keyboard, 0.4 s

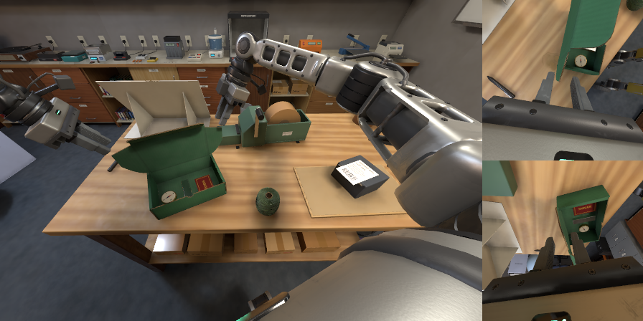R -67 283 468, -43 89 -15, 40 4 -91, 30. L -365 279 327, 39 89 24, 44 5 -90, 30. Base. Head -24 46. Camera 511, 0 72 70, 100 0 0

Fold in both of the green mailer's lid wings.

R> a21 f33 s6 i4 e1 x30 L> d17 f34 w10 i2 q1 j4 x30
